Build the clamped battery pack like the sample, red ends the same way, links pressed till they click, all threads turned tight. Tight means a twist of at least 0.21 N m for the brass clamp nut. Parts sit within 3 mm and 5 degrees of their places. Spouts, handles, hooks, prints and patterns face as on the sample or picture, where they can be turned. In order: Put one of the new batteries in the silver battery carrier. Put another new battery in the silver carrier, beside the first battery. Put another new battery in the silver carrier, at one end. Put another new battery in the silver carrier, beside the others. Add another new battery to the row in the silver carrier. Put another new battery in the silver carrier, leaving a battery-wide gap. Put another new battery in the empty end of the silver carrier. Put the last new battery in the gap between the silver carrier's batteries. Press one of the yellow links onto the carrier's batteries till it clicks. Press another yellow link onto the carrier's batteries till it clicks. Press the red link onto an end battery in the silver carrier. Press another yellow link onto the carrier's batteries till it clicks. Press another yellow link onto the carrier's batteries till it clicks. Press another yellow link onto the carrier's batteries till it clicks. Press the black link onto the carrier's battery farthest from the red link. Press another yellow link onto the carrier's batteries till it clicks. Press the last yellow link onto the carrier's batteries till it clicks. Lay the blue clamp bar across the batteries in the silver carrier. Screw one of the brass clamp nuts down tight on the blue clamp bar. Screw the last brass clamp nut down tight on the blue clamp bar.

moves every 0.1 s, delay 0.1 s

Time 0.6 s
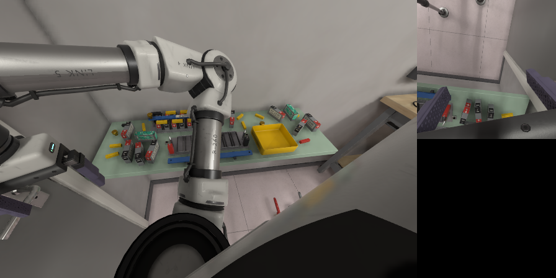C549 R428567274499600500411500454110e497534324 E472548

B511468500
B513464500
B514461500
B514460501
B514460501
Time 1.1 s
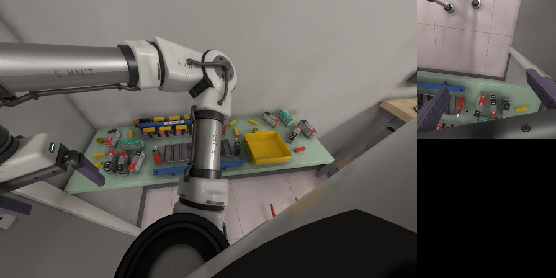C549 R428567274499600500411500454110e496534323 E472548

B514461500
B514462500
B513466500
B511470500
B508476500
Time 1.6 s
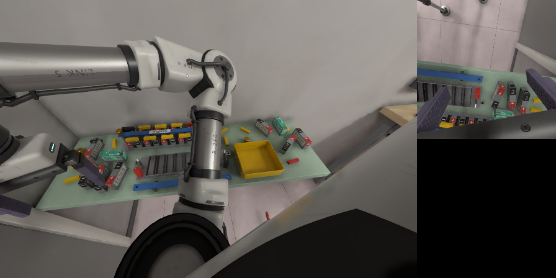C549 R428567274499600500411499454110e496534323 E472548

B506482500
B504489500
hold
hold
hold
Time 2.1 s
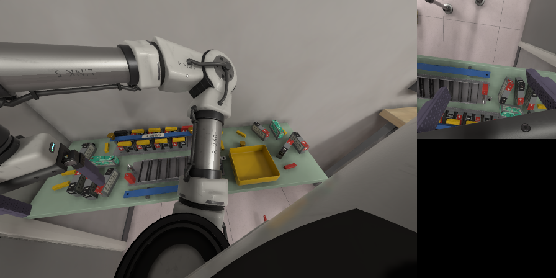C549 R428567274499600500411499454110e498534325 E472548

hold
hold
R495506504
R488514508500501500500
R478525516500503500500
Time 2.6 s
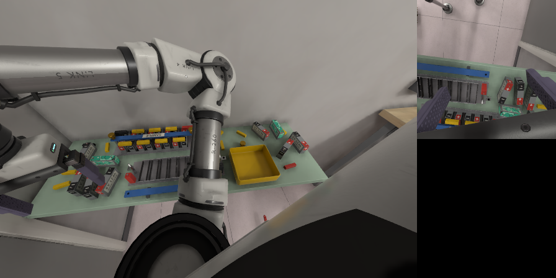C549 R426569275499600500411500454110e497535325 E472548

R470534523500504500460
R465541527500504500460
R462543528500505500460
R461544528500505500500
R461544529501504500460
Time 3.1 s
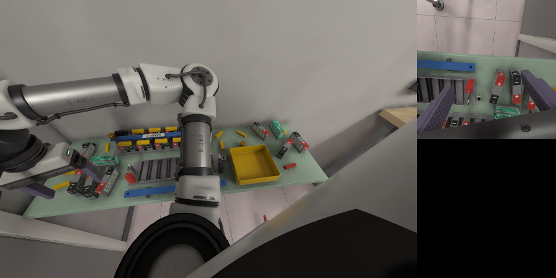C549 R409588288500600500408500461089e489542329 E472548

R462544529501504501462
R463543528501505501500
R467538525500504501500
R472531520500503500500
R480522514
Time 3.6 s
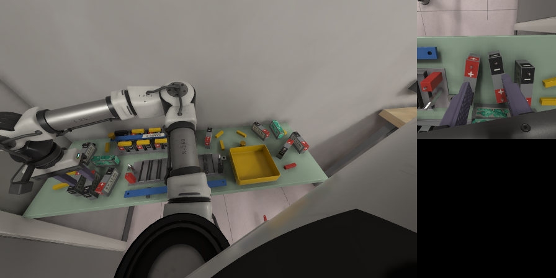C549 R390610302500600499405500469043e476553332 E472548

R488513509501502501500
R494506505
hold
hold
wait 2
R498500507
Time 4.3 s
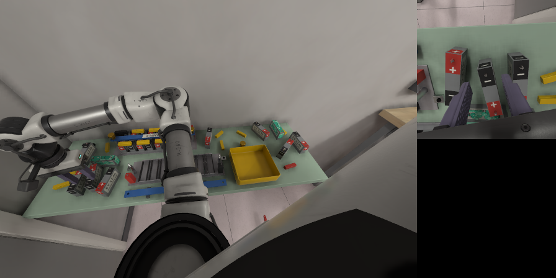C549 R385615306500600500404500471043e472557332 E472548

R496501514
R494504517
R494509516500500500494
R496517510
R499522504
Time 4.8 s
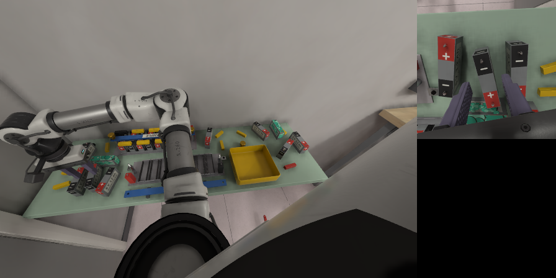C549 R383616312500600500404500471043e471558332 E472548

R500520500
R500514500
R500507499
hold
hold
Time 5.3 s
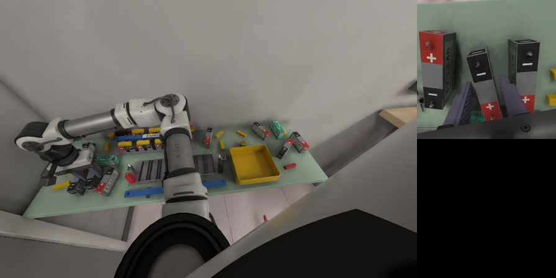C549 R383625313500600500404500471037e471562333 E472548

R500500501500500500462
hold
hold
hold
hold
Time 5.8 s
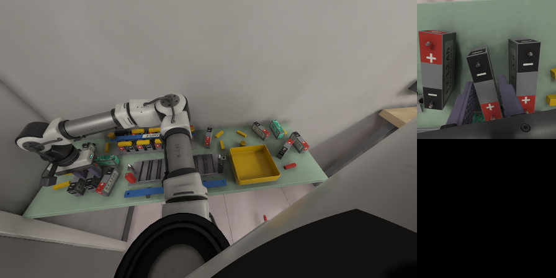C549 R383625313500600500404500471025e471562333 E472548

hold
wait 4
R500492500
R501482500
R506466501500501500500
R514455503500502500500
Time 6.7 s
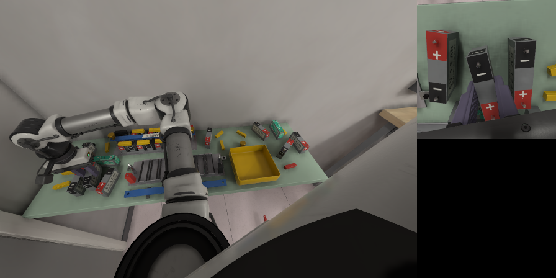C549 R383620313500600500404500471023e471561333 E472548

R528458506500503500500
R541470508500504500500
R552484510500505500500
R559493512499505500500
R562498512499505500500
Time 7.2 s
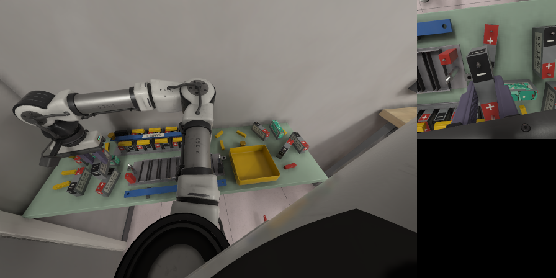C549 R403604317499600501403499478023e489552332 E472548

R562500512500506499500
R558503511500506499500
R552508509499505500500
R539518507499503500500
R525526505500502500500
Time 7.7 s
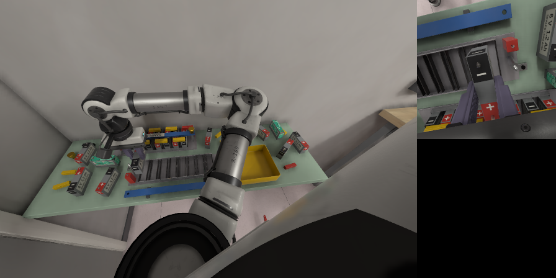C549 R434607323499600500401499487023e522555326 E472548

R512524502
R504517500
R501508500
hold
hold
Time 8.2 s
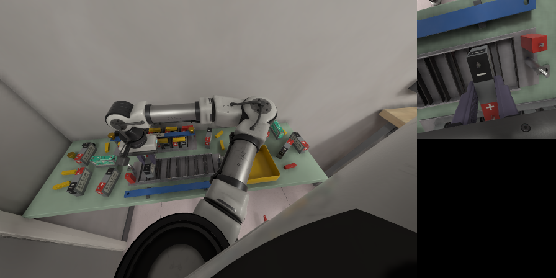C549 R439616324500600500401500488023e529560324 E472548

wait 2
R499505500
R499511501
R499514500
R500514500
R500511500
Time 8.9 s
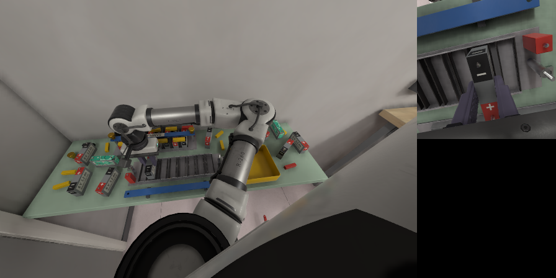C549 R438620324500600500401500488023e529562325 E472548

R500508500
hold
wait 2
R500501500500500500510
R500501500500500500507
hold
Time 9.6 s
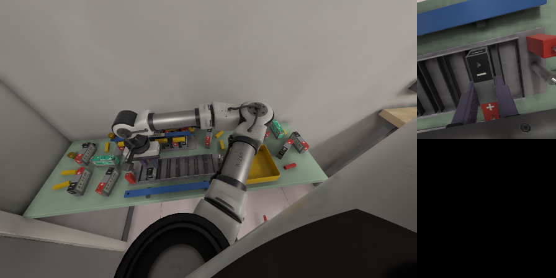C549 R438624324500600500401500488023e528564325 E472548

hold
hold
hold
hold
hold
R500492500
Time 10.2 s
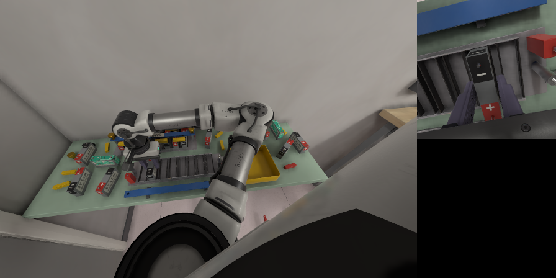C549 R438625324500600500401500488030e528564325 E472548

R500484500
R499478500
R495474499500501500500
R485478494500502500500
R472485489500504500513
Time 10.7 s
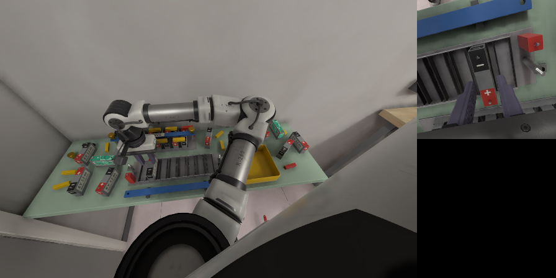C549 R437614324499600500401499489030e528560325 E472548

R459493485500506499500
R451498481500507499500
R448500480500507500500
R450501481500507501500
R457502483501506500500e454493504
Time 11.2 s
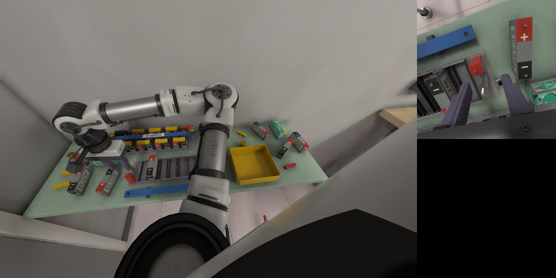C549 R413612314500600500400500501043e504554332 E472548

R465503486501505500500e462494501
R477504491500504500500e475498500
R487504495
R495503498
R498501500500500501500
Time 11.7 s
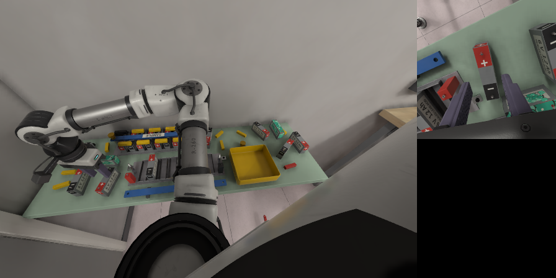C549 R399613309501600500400501508043e486552332 E472548

hold
R500500500
hold
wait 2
R501506500
R501513500
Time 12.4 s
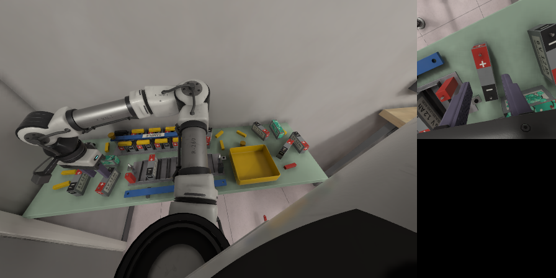C549 R399613309500600500400500508043e486553333 E472548

R501521500
R500525500
R500521499
R500513500
R500505500
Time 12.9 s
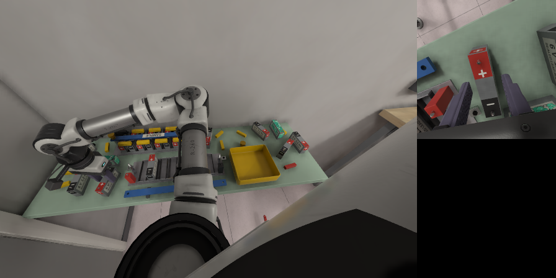C549 R399623309500600500400500508043e485557334 E472548

hold
R500500500
R500500500500500500460
R500500500500500500460
R500500500500500500460
hold
R500500500500500500463
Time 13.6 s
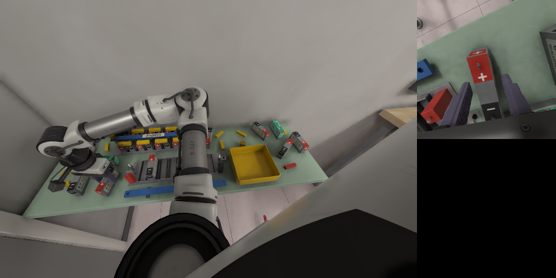C549 R399625309500600500400500508037e485558334 E472548

hold
hold
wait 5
R500492500
R501481501
R504464502
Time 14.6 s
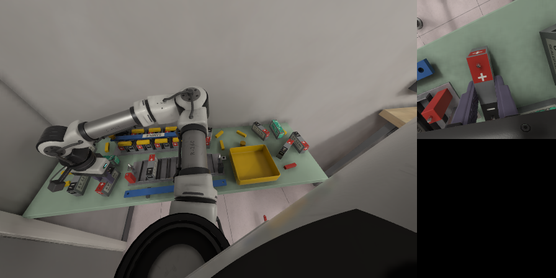C549 R399624309500600500400500508023e485558334 E472548

R510452504500499500500
R521456507500498500500
R532469511500497500500
R544484515500495500500
R554494518500494500500
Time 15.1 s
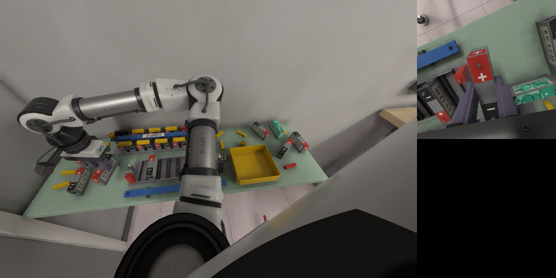C549 R408605312500600500400500505023e496549331 E472548

R559500519499493500500
R559502520499493499500
R556506519500494499500
R549511516500495500500
R535518511500496500500
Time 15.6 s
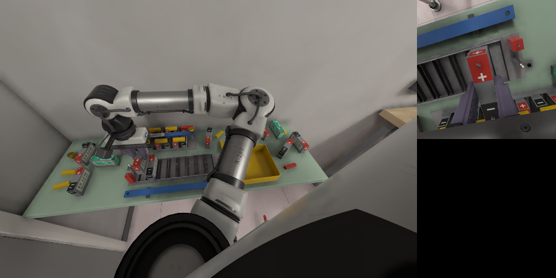C549 R438605322500600500400500493023e528555323 E472548

R520523506
R508521502500499499500
R502515500
R500507500
R499502500
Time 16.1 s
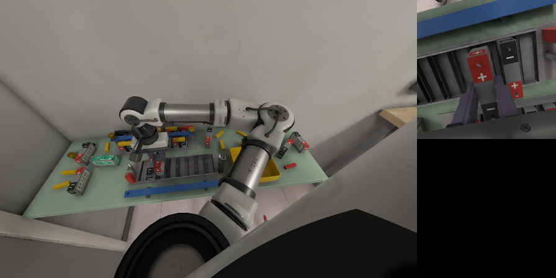C549 R449615325500600500401500489023e538562319 E472548

hold
hold
hold
R500505500
R500512499501499501500
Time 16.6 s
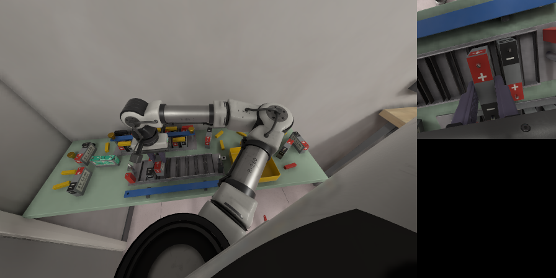C549 R448616325500600500401500489023e538562319 E472548

R500516499
R500515500
R500512500
R500508500
R500504499
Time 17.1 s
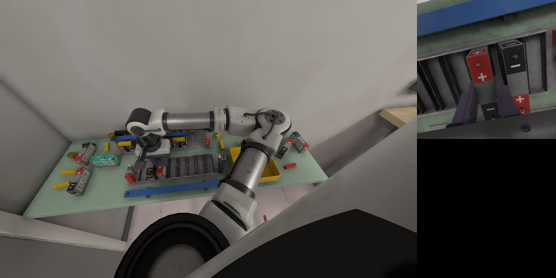C549 R448623325500600501401500489023e538566319 E472548

hold
R500500500
hold
R500501500500500500510
R500501500500500500507
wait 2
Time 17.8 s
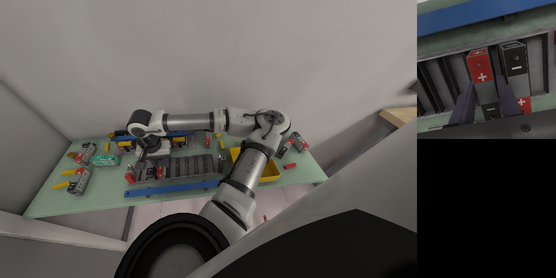C549 R448624325500600500401500489033e538567320 E472548

hold
hold
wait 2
R500491500
R500483500
R498478501
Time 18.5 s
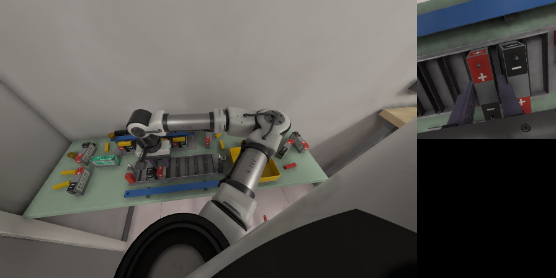C549 R448623325500600500401500488030e538566319 E472548

R493478502
R478484504
R462491507500501500513
R449495510
R441497511500501500500
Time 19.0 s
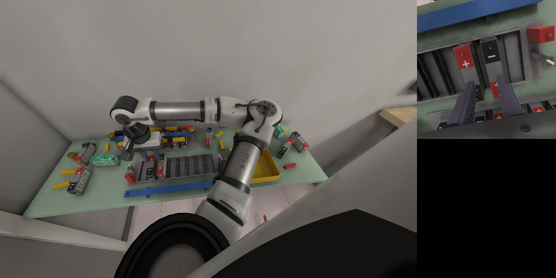C549 R439614327500600500401500489030e529561324 E472548

R438498511500501500500
R437499511501501500500
R437500512501501500500
R437501512501501500500
R437501512500501500500
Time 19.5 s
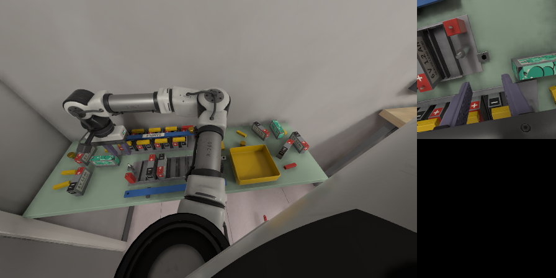C549 R406612333500600500400500491043e496559334 E472548

R437501512500501500500
R437501512501501501500
R439501511501501501500
R447501510
R456502509501501500500
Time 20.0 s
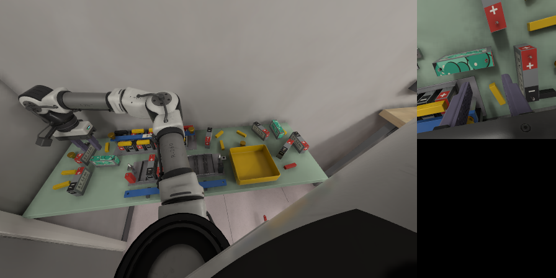C549 R373612339500600499400500493043e462560331 E472548

R470502507
R482502505
R492502503
hold
hold
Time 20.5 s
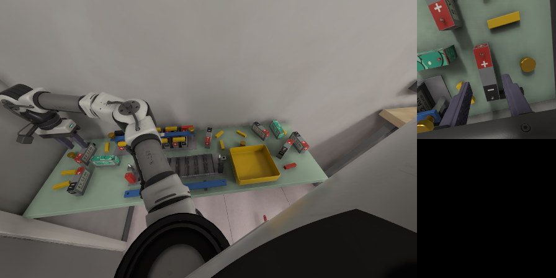C549 R358613342501600500400501494043e446562324 E472548

hold
hold
R500506500
R500513500
R500520501500501500500
R500524501
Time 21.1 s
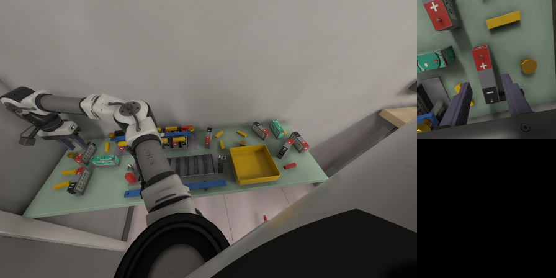C549 R358616342500600500400500494043e446563325 E472548

R500520500
R500513499
R500506499
R500502500
hold
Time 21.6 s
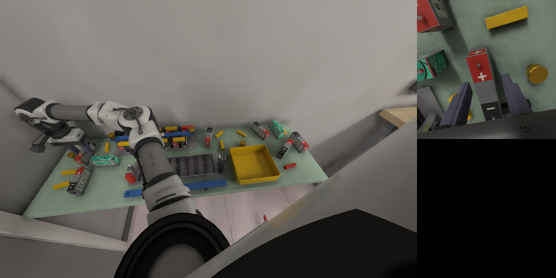C549 R358624342500600500400500495043e447567325 E472548

R500500500500500500460
R500500500500500500460
R500500500500500500460
hold
R500500500500500500472
